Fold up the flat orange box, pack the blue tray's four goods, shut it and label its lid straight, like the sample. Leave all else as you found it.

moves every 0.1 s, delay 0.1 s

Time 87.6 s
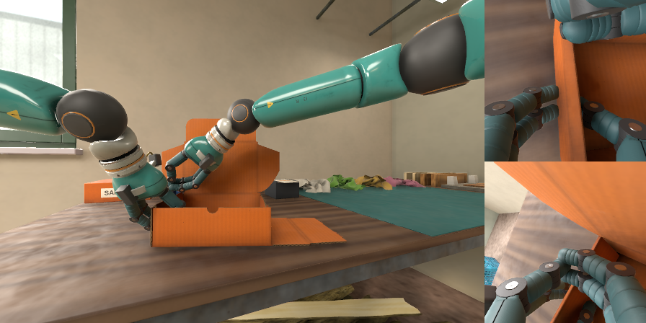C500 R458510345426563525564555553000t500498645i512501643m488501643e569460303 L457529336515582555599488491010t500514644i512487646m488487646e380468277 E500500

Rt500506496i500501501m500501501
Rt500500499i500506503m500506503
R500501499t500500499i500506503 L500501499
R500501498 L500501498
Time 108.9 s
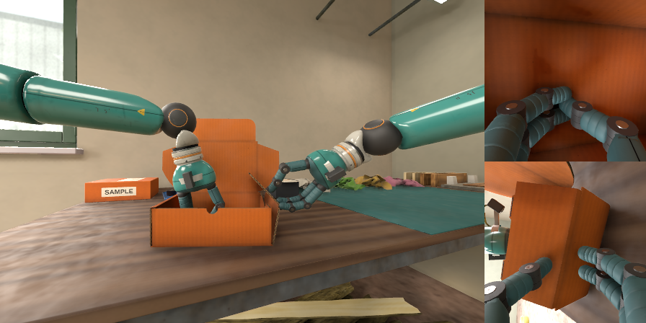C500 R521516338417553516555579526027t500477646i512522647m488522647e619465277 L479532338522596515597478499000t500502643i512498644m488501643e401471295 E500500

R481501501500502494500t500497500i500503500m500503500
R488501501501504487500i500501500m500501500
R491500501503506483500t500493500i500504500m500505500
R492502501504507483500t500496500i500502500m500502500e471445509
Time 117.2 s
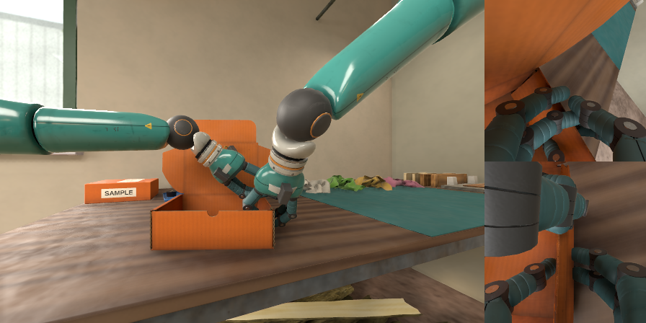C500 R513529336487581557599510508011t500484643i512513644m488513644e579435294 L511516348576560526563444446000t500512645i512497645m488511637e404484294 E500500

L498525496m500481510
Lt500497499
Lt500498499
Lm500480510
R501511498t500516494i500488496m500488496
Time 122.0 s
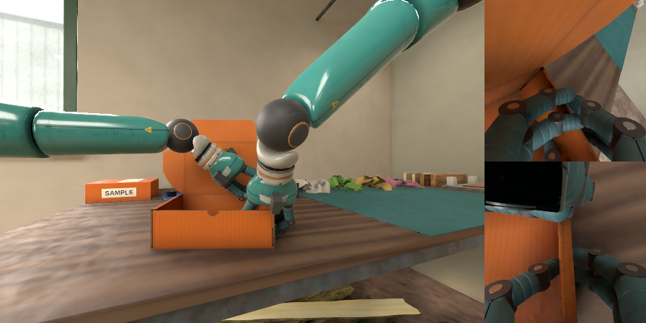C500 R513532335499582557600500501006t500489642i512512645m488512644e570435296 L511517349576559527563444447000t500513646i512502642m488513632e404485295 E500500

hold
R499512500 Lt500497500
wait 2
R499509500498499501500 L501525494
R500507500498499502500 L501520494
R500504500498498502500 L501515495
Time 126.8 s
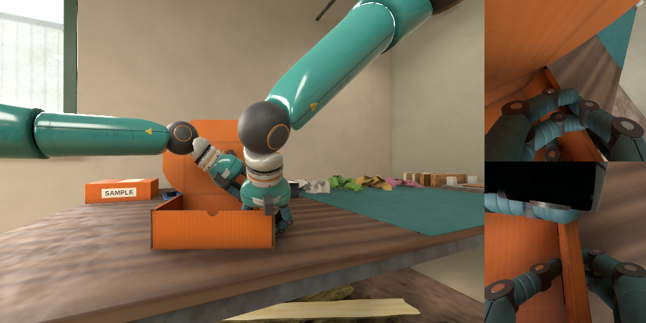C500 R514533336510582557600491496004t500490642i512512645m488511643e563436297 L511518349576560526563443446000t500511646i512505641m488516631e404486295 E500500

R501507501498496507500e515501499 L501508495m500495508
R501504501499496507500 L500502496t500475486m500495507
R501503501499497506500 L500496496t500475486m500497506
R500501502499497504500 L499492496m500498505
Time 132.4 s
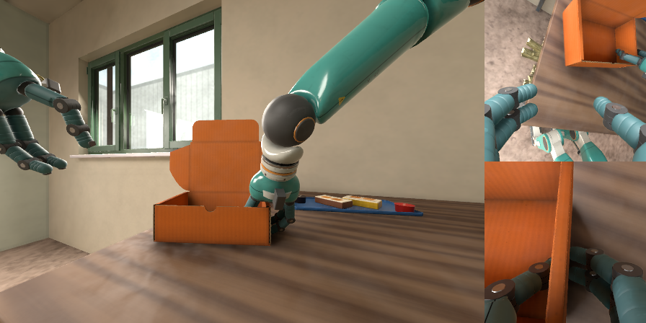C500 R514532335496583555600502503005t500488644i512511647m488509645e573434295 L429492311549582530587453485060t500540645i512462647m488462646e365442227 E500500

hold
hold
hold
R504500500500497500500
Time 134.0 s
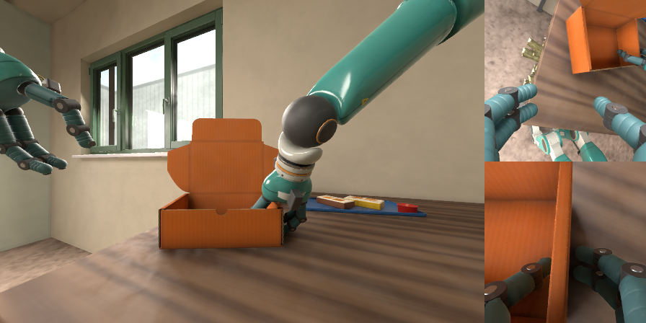C500 R518532335491583555599502512023t500479645i512520647m488517646e579434293 L429492311549582530587453485060t500540645i512462647m488462646e366442227 E500500

Rt500499501m500505501
Rm500505501
R500500500
R501494499500500501500
R501485498499500502500m500503502
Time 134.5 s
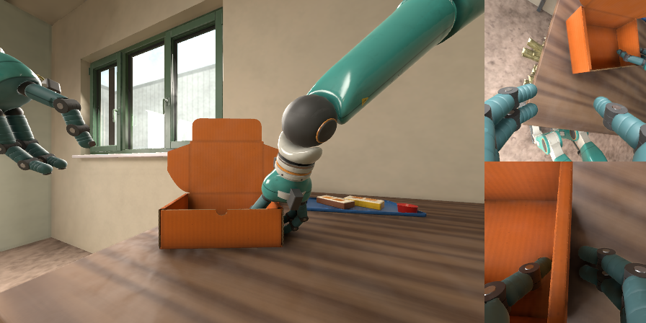C500 R518531335491583555599502512028t500477646i512522647m488523646e579434293 L429492311549582530587453485060t500540645i512462647m488462646e366442227 E500500

R502472497499500504500m500499501
R503461496498500506500m500497500e526485481
R503455495498500506500m500497499e529485478
R506457496498501505500t500496500i500504500m500502499e528489479
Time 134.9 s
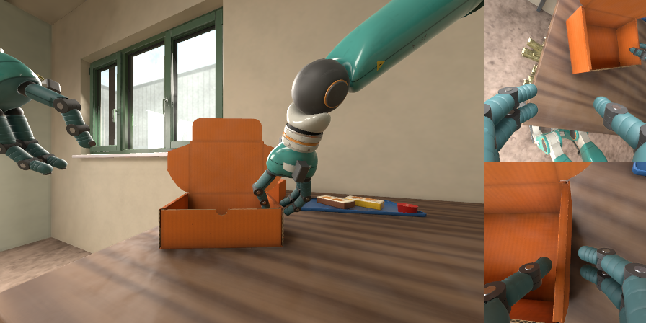C500 R519520334486584553599508512029t500477646i512522647m488524647e587429288 L429492311550582530587453485060t500540645i512462647m488462646e366442227 E500500

R516467504500502503500t500488500i500512500m500511500
R527478513501504501500t500485500i500515500m500515500e528503484
R536487519502505499500i500512500e528511487
R539491521502505498500
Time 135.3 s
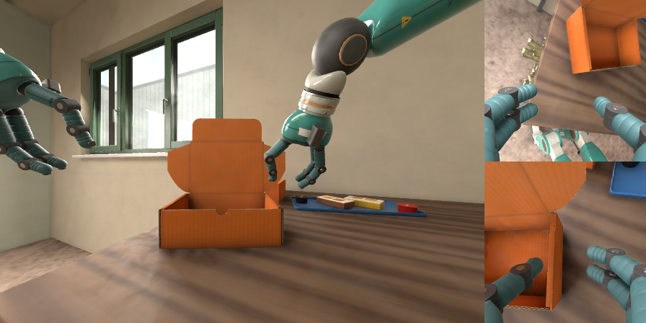C500 R527505336485583554599513508051t500465646i512533647m488533647e599427279 L429492311550582530587453485060t500540645i512462647m488462646e366442227 E500500

R540492522503506497500
R540492522503506497500
R540491522503506497500
R541492522503506497500e513502488
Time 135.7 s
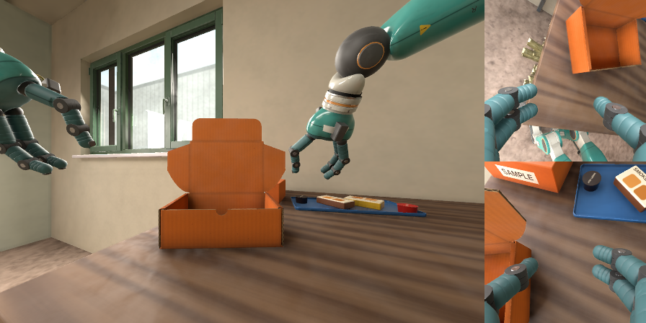C500 R545501346492581558600509500059t500462646i512538647m488537647e608431274 L429492311550582530587453485060t500540645i512462647m488462646e366442227 E500500

R541492522503506497500e511501489
R539491522503506497500
R539491521502506497500
R540492521502506498500
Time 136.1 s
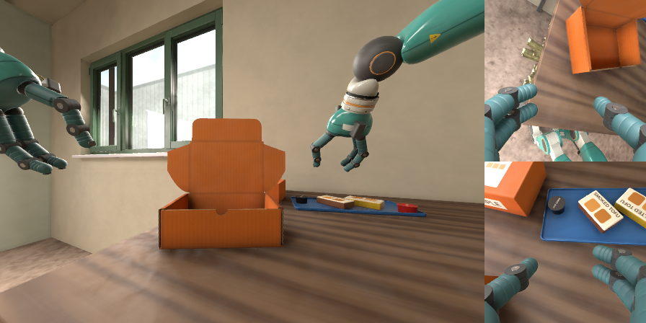C500 R563498356501579561600505492059t500462646i512538647m488537647e613432269 L429492311549582530587453485060t500540645i512462647m488462646e366442227 E500500

R540491522503505498500
R539491522503505497500e504503497
R538492521503506497500e501500499
R536492520503505497500
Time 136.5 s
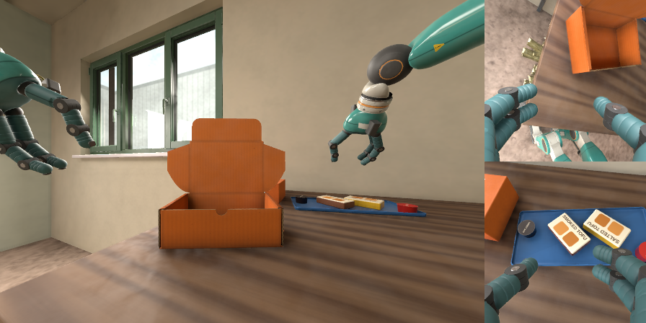C500 R580494365509576564599502484059t500462646i512538647m488537647e616434267 L429492311549582530587453485060t500540645i512462647m488462646e366442227 E500500

R528494515502504498500
R518496509501503499500
R508498504
hold
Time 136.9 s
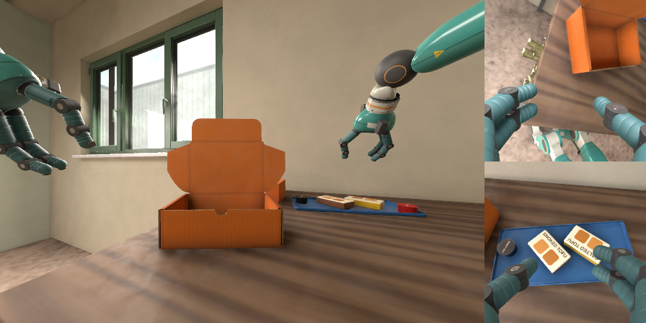C500 R591491371514575565598500479059t500462646i512538647m488537647e617435267 L429492311549582530587453485060t500540645i512462647m488462646e366442227 E500500

hold
R494504505
R487508511498499500500
R478513519496498500500
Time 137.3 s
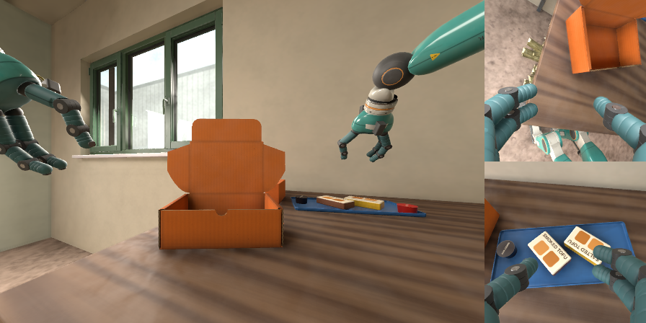C500 R590493372514575565598500479059t500462646i512538647m488537647e616435268 L429492311549582530587453485060t500540645i512462647m488462646e365442227 E500500

R471517525495498501500
R467520528494498501500
R466520529494498501500e462510535
R466520529494498501500e460514533
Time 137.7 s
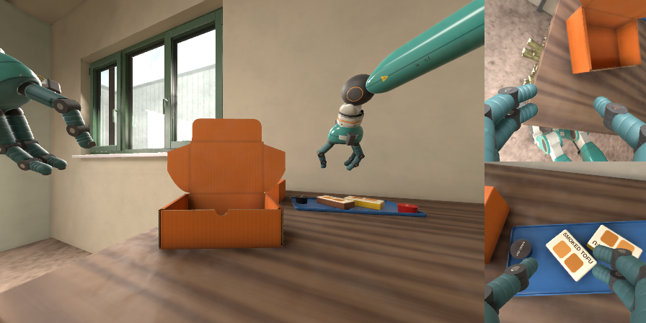C500 R577500383511580558598499482059t500462646i512538647m488537647e605437281 L429492311549582530587453485060t500540645i512462647m488462646e366442227 E500500

R465521529494498501500e458520532
R467520528494498501500e456524530
R469518527495498501500
R476515520496499501500
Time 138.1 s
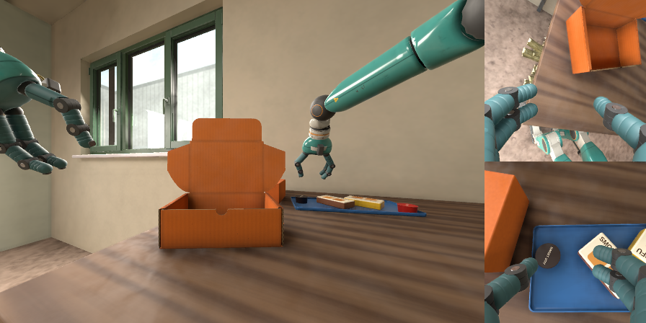C500 R563509395508586551599500485059t500462646i512538647m488537647e586445295 L429492311549582530587453485060t500540645i512462647m488462646e366442227 E500500

R485510513497499501500
R494503507
hold
hold
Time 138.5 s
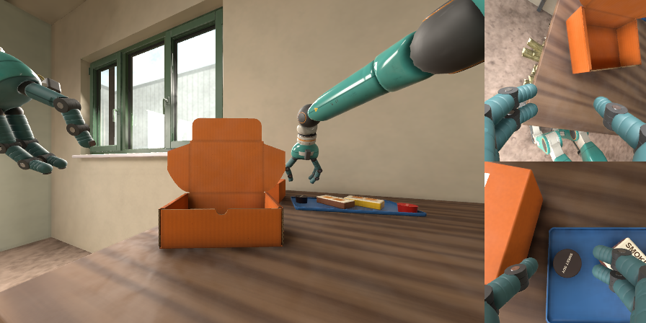C500 R556513400506588548599500486059t500462646i512538647m488537647e574453301 L429492311549582530587453485060t500540645i512462647m488462646e366442227 E500500

R500500500
R500501500
R501508500
R501516501
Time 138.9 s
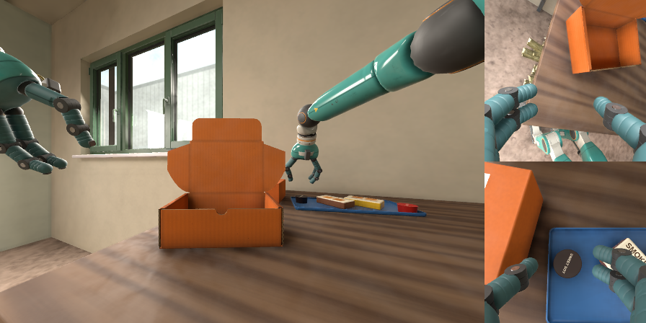C500 R556513400506588548599500486059t500462646i512538647m488537647e574453301 L429492311549582530587453485060t500540645i512462647m488462646e366442227 E500500

R501525501
R501529501
R500527501
R500521501
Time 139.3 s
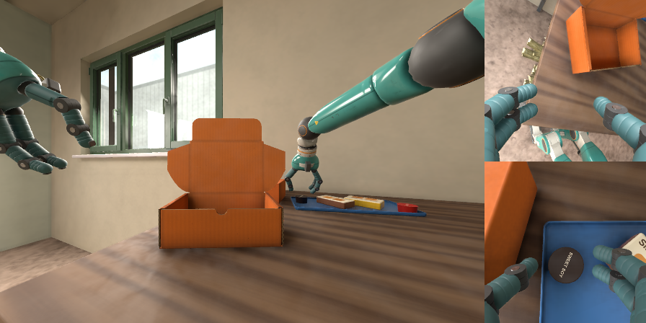C500 R557522401506588548599500486059t500462646i512538647m488537647e574458302 L429492311549582530587453485060t500540645i512462647m488462646e366442227 E500500

R500515500
R500511500
R500506500
hold
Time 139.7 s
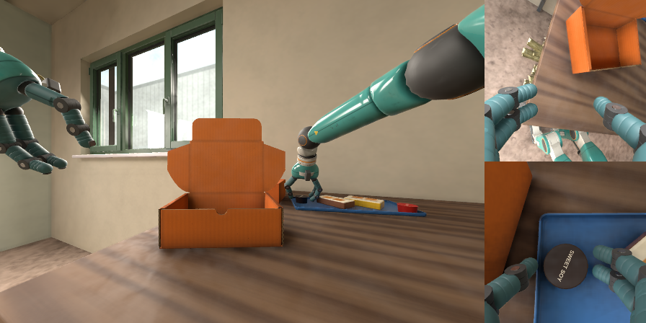C500 R557530401506588548599500486059t500462646i512538647m488537647e573462302 L429492311549582530587453485060t500540645i512462647m488462646e366442227 E500500

hold
Rt500504500i500496500m500496500
Rt500512500i500488500m500488500
Rt500512500i500488500m500488500
Rt500511500i500488500m500488500
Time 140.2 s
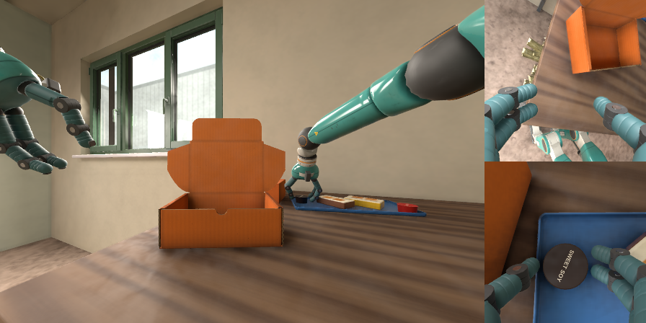C500 R557530401506588548599500486051t500466646i512534647m488534647e573463302 L429492311549582530587453485060t500540645i512462647m488462646e366442227 E500500

Rt500503499i500499499m500499499
Rt500506498i500498499m500498499
Rt500508497i500496498m500496498
hold
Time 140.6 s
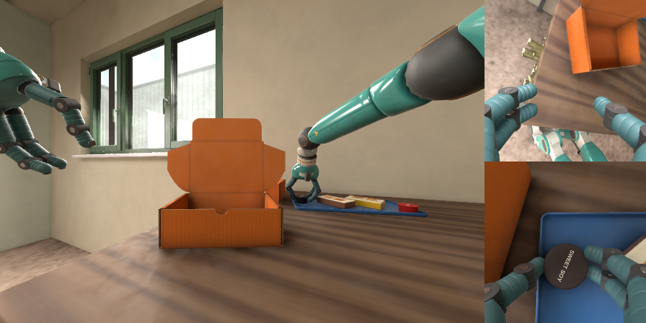C500 R557530401506588548599500486040t500471646i512528647m488528647e573463302 L429492311549582530587453485060t500540645i512462647m488462646e366442227 E500500

Rt500509497i500492498m500492498
Rt500509498
hold
Ri500493499
R500499500
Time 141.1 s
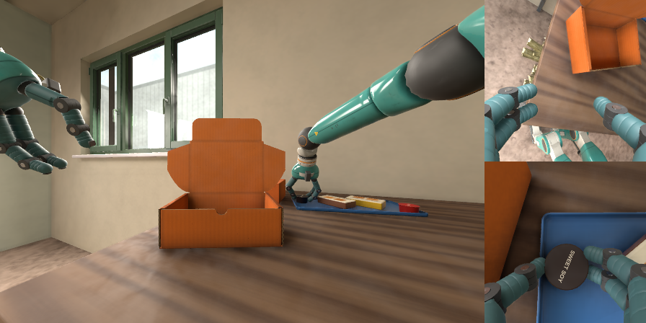C500 R557530401506588548599500486037t500473645i512527646m488527646e573463302 L429492311549582530587453485060t500540645i512462647m488462646e366442227 E500500

R500498500
R499497500
R499496500
R500494500
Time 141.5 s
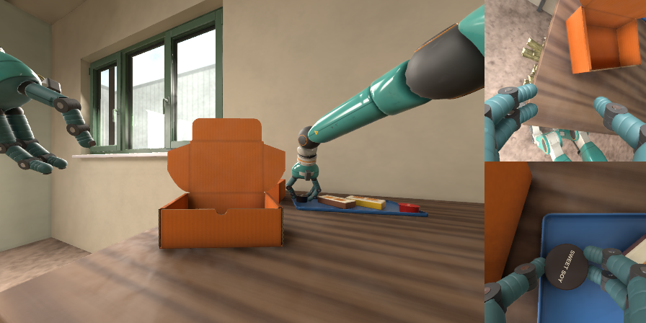C500 R557530401506588548599500486037t500473645i512527646m488527646e573462302 L429492311549582530587453485060t500540645i512462647m488462646e366442227 E500500

R500488500
R500481500
R500474500
R500472500
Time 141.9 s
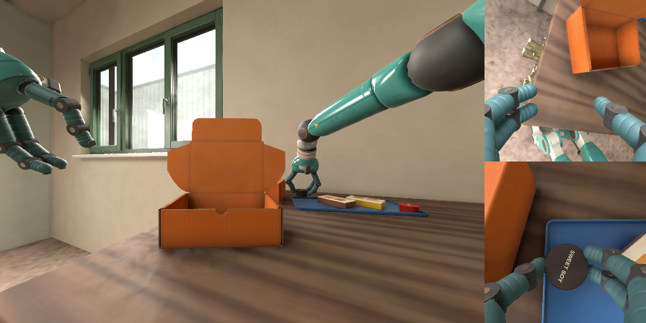C500 R557523401507588548599500486037t500473645i512527646m488527646e574460302 L429492311549582530587453485060t500540645i512462647m488462646e366442227 E500500

R500480500
hold
R500499500
hold
R499499499
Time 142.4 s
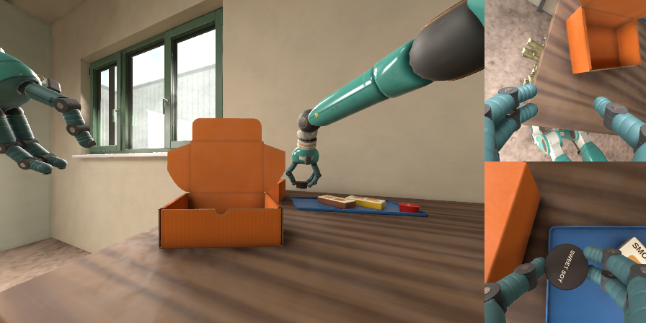C500 R557516401506588548599500486037t500473645i512527646m488527646e574456301 L429492311549582530587453485060t500540645i512462647m488462646e366442227 E500500

R497495497
R493488494
R488478487
R484472480
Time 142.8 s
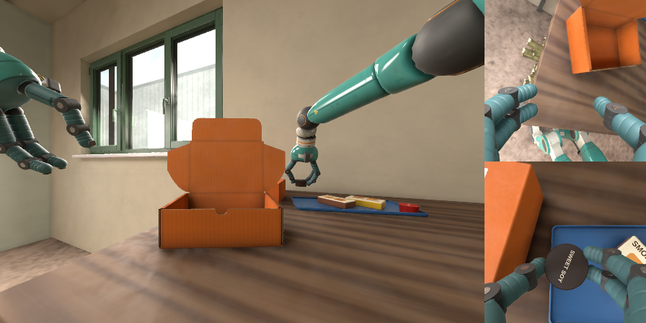C500 R555514399506588548599500486037t500473645i512527646m488527646e575453301 L429492311549582530587453485060t500540645i512462647m488462646e366442227 E500500

R486476472500498500500e517468486
R489486465500495500500e524470483
R494495458500494500500e530474480
R497501454499494500500
